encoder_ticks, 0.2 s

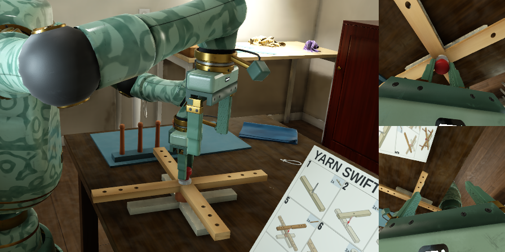R joints 138 74 -112 114 -118 123 -142, 418 -379 318, 0 -1 -100, -66 -75 1, 110. L joints 71 -3 -73 78 99 -124 -100, 465 -71 96, 1 0 -100, -59 -81 0, 32. Torso joints 269. Base. Camera 194 -1036 585, 26 90 -34, 97 -25 5
3615,2891,768,3343,705,3442,434,110,2851,2014,1219,2938,3175,639,913,32,269,0,0,2048

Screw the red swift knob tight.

3616,2890,768,3343,705,3442,433,110,2844,2012,1220,2935,3169,635,816,23,269,0,0,2048
